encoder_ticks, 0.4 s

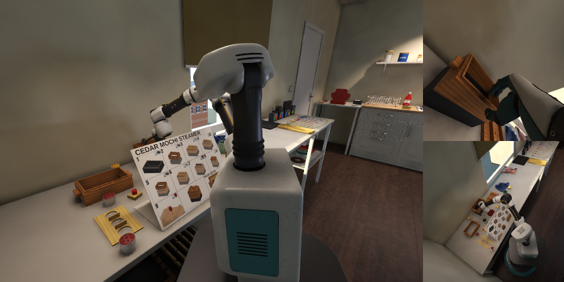R joints -22 139 91 -122 50 -96, 536 -555 1018, 6 -54 -84, 77 -51 38, 33, tips 15 23 124, 23 70 126, 7 72 125, -10 41 66, -22 40 59. Torso joints 248. Base. Camera 33 376 1399, 21 -92 -34, -97 -22 1
1794,3632,3089,662,2611,953,33,15,23,124,23,70,126,7,72,125,-10,41,66,-22,40,59,248,0,0,2048

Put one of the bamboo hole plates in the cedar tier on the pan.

1792,3633,3118,660,2772,1113,33,15,23,124,23,70,126,7,71,126,-10,40,66,-21,39,60,248,0,0,2048
